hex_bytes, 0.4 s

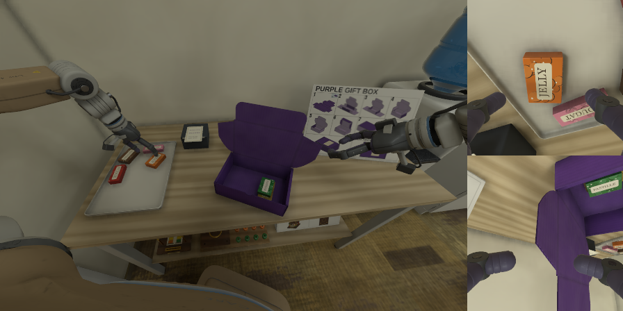R 282 293 325, -45 71 55, -77 0 -64, 50, tips 0 -34 132, 0 33 132. L -356 437 455, 13 98 17, -94 7 32, 77, tips 0 47 146, 0 -46 147. Base. Head 19 45. Camera 519, 0 71 70, 100 0 0

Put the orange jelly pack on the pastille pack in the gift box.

7FE8057FE8008008009A28008008008008008007B27F087680980581B76E8007BD800800844800800800800800800
